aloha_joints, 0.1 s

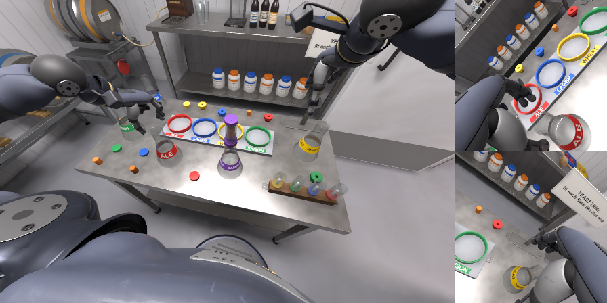R joints 104 33 -76 110 -108 97 -106, 516 -82 327, 0 0 -100, 100 0 0, 96, tips 15 -12 123, 21 106 124, 4 106 125, -13 107 122, -28 104 102. L joints 58 103 -51 133 87 -57 23, 397 366 217, 0 0 -100, -98 22 0, 59, tips 15 -10 124, 24 -84 125, 6 -84 125, -10 -40 66, -21 -39 59. Torso joints 637. Head 17 54. Camera 120 22 559, 57 17 -81, 29 -96 0
[1.019, 1.804, -0.884, 2.314, 1.518, -0.990, 0.406, 0.62, 0.015, -0.010, 0.124, 0.024, -0.084, 0.125, 0.006, -0.084, 0.125, -0.010, -0.040, 0.066, -0.021, -0.039, 0.059, 1.820, 0.573, -1.331, 1.920, -1.877, 1.697, -1.854, 1.00, 0.015, -0.012, 0.123, 0.021, 0.106, 0.124, 0.004, 0.106, 0.125, -0.013, 0.107, 0.122, -0.028, 0.104, 0.102, 0.637, 0.297, 0.938]

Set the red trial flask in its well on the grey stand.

[1.002, 1.802, -0.910, 2.312, 1.488, -0.958, 0.412, 0.62, 0.015, -0.011, 0.124, 0.024, -0.084, 0.125, 0.007, -0.085, 0.125, -0.010, -0.041, 0.067, -0.021, -0.039, 0.059, 1.820, 0.572, -1.331, 1.919, -1.877, 1.697, -1.854, 1.00, 0.015, -0.012, 0.123, 0.021, 0.106, 0.124, 0.004, 0.106, 0.125, -0.013, 0.107, 0.122, -0.028, 0.104, 0.102, 0.637, 0.297, 0.938]
